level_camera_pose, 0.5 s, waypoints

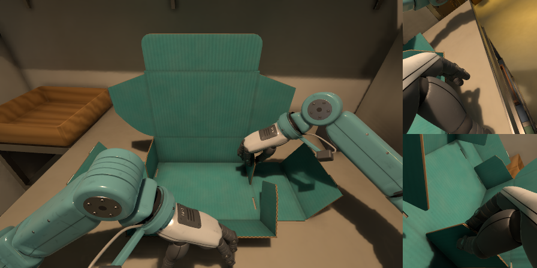R 143 374 388, 0 96 26, -100 -1 3, 0, tips 15 39 124, 20 52 125, 4 53 125. L -5 383 141, 0 99 -10, -98 -2 -18, 96, tips 16 12 123, 21 -106 124, 4 -106 125. Base. Head 0 36. Camera 450, 0 58 81, 100 0 0
R536594347500596526400499503000t500500500i500500500m500500500 L499596285500599490402498482096t500500500i500500500m500500500 B500500500 E500500

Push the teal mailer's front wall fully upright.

R536595347500597526400499503000t508515495i500489495m500499500 L499591296t500499500 E500501
